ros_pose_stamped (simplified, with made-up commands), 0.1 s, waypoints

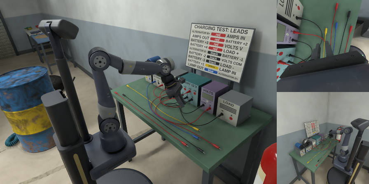R 430 -203 142, 23 -44 -87, -88 -47 0, 19. Base. Camera -215 -815 723, 45 75 -48, 82 -56 -10
pose: {position: {x: 0.4298, y: -0.2033, z: 0.1421}, orientation: {x: 0.828, y: -0.498, z: 0.219, w: 0.131}}
gripper: {position: 0.0190}
base: {forward: 0.0000, left: 0.0000, turn_left: 0.000}

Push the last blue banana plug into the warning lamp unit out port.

pose: {position: {x: 0.4165, y: -0.2528, z: 0.1249}, orientation: {x: 0.801, y: -0.539, z: 0.212, w: 0.149}}
